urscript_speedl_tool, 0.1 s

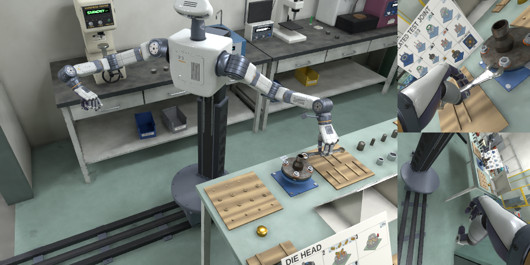R -569 913 1363, -5 97 -25, 98 0 -18, 22, tips 16 21 107, 17 72 108, 7 44 74, -10 40 66, -22 39 60. L 588 1001 1132, 0 100 0, -24 0 97, 15, tips 15 -33 124, 23 -62 125, 6 -63 125, -10 -43 56, -22 -42 51. Base. Camera 1906, 0 61 79, 100 1 0

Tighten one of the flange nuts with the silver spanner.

speedl(in_tool([0.000, 0.000, 0.000, 0.00, 0.00, 0.00]), a=5) # right
rq_move(196) # right
set_thumb([0.000, 0.000, 0.000]) # right
set_index([0.000, 0.000, 0.000]) # right
set_middle([0.000, 0.000, 0.000]) # right
set_ring([0.000, 0.000, 0.000]) # right
set_little([0.000, 0.000, 0.000]) # right
speedl(in_tool([0.014, -0.024, 0.000, 0.00, 0.00, 0.26]), a=5) # left
rq_move(255) # left
set_thumb([0.000, 0.000, 0.000]) # left
set_index([0.000, 0.000, 0.000]) # left
set_middle([0.000, 0.000, 0.000]) # left
set_ring([0.000, 0.000, 0.000]) # left
set_little([0.000, 0.000, 0.000]) # left
set_base([0.000, 0.000, 0.00])
